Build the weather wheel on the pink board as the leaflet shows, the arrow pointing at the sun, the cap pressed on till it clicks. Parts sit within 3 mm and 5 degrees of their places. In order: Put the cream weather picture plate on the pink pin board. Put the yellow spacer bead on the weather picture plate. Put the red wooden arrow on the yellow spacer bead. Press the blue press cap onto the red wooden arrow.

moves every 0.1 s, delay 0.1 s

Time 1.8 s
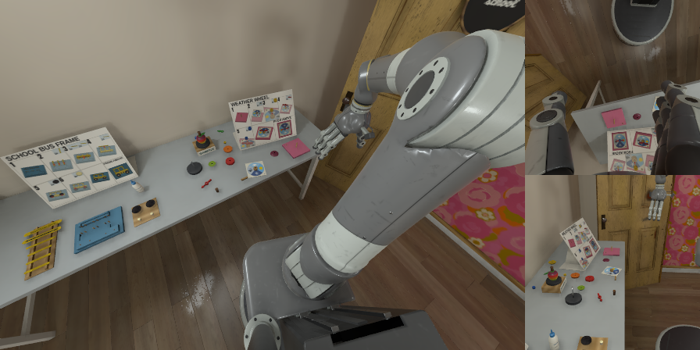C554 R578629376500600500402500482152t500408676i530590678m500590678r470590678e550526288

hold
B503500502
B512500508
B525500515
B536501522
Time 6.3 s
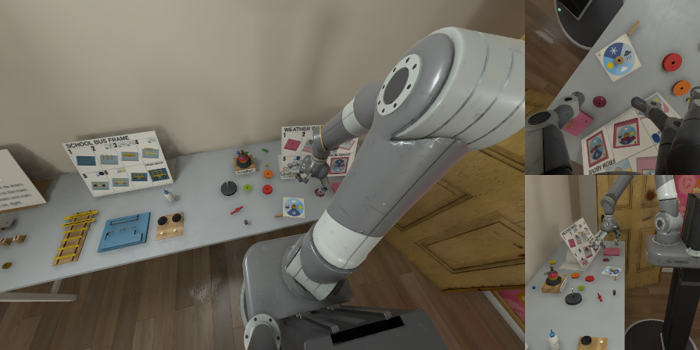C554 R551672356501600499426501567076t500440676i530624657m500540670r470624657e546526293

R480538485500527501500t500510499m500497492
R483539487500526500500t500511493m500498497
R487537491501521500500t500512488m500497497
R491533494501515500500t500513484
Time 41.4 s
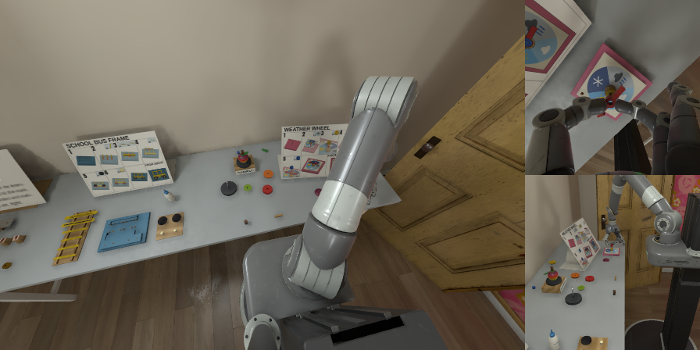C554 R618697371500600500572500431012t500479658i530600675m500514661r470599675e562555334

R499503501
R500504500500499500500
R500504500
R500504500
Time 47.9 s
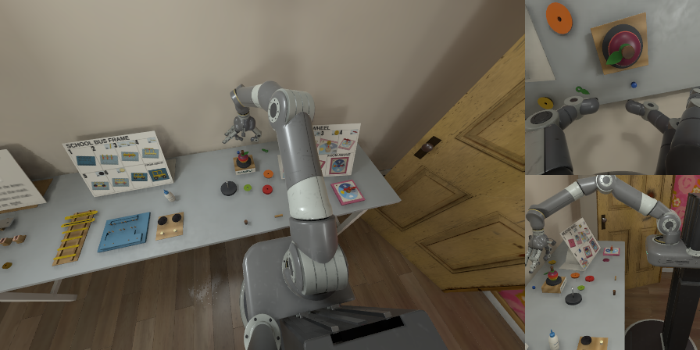C554 R474680440501600508400500503041t500467658i530625657m500531661r470623659e516573352

R469542515502496501500
R478540511
R488534507
R495527504
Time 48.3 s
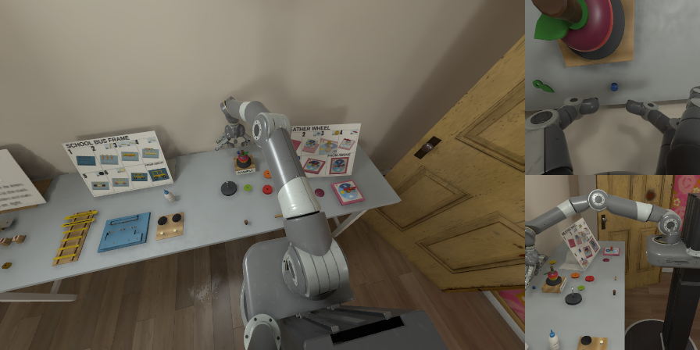C554 R460697446500600509400500494041t500467658i530625657m500531661r470623659e505595358

R500518502
R501510501
R501504501
R500501500500500500500
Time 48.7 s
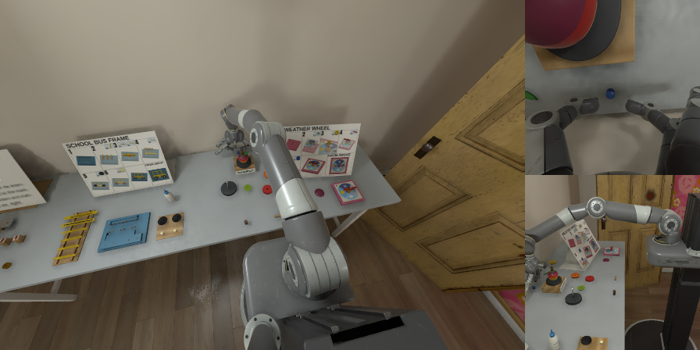C554 R459706447500600510400500494041t500467658i530625657m500531661r470623659e503602359

hold
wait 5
R501500500
hold
hold
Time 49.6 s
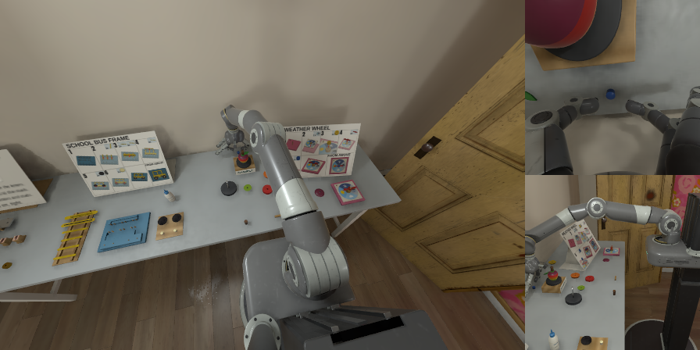C554 R459706447500600510400500494041t500467658i530625657m500531661r470623659e503602360

hold
R501502500t500506500m500494500r500502498
R501504500
R501507500
R500509499t500503500m500494500
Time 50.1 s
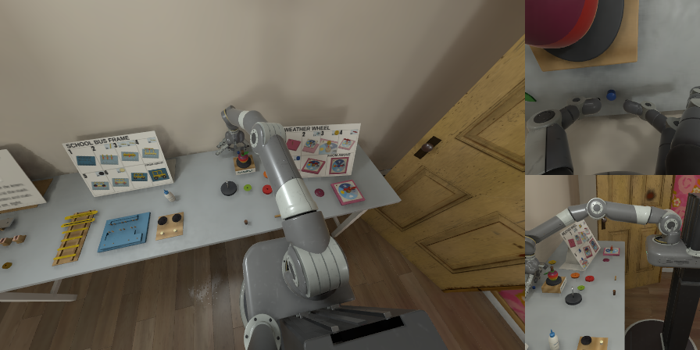C554 R459708447500600510400500494030t500472658i530625657m500526661r470622659e503603360

R500508499t500502500m500494500
R500506500t500503500m500494500
R500504501t500503499m500494499
R500503500t500504499m500494499
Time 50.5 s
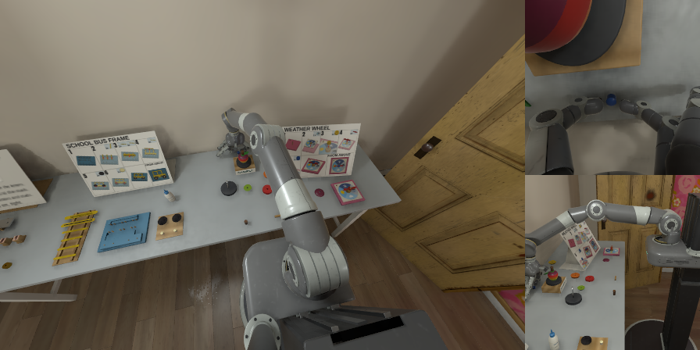C554 R459711447500600510400500494023t500474659i530625657m500520661r470622660e503604360

Rt500504500m500495500
Rt500504500m500495500
Rt500504500m500495500
Rt500505500m500495500
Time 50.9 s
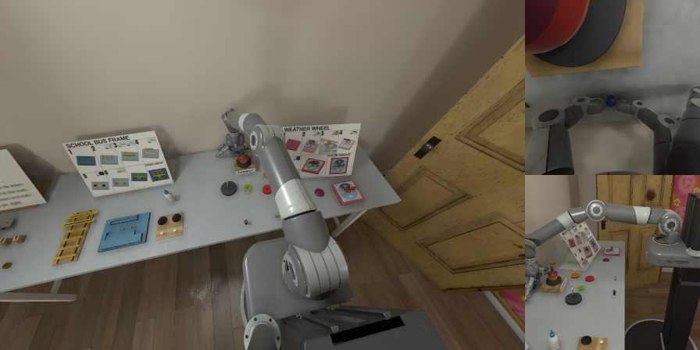C554 R459712447500600510400500494013t500478658i530625657m500514660r470622660e503605360

Rt500505499m500495500
Rt500502498m500497498
Rt500504496i500496503m500492494r500499500
R500499500t500507495i500493506m500487491r500495504
